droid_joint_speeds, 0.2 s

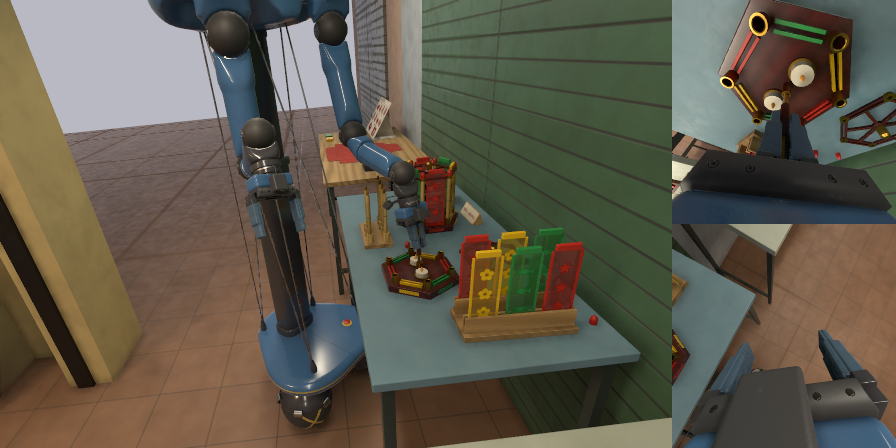R joints 31 -6 129 0 -92 -24, 424 -427 1097, 44 -27 -85, -18 -96 22, 94. L joints -25 12 72 -3 -66 9, 529 14 881, 30 -9 -95, 29 96 0, 13. Torso joints 845. Base. Camera 1017 -905 1447, -60 68 -42, 77 63 -9

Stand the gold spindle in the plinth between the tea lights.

[0.00, 0.00, 0.00, 0.00, 0.00, 0.00, 0.00, 0.00, 0.02, -0.11, 0.00, 0.09, 0.00, 1.00, 0.000, 0.000, 0.000, 0.00]
